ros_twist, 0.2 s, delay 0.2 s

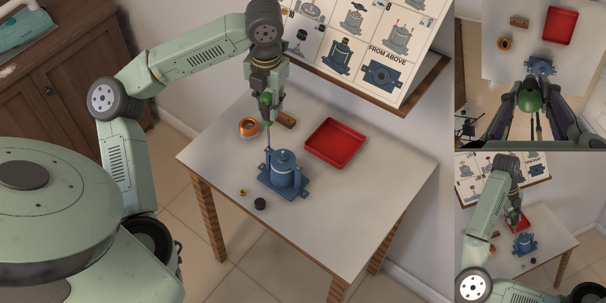R 663 48 281, 2 1 -100, 19 -98 -1, 31. Base. Camera 140 -396 1064, 38 45 -81, 66 -74 -10

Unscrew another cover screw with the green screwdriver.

twist: {linear: {x: 0.002, y: -0.005, z: -0.001}, angular: {x: 0.01, y: 0.01, z: -2.15}}
gripper: {position: 0.001}
cmd_vel: {linear: {x: 0.000, y: 0.000}, angular: {z: 0.00}}
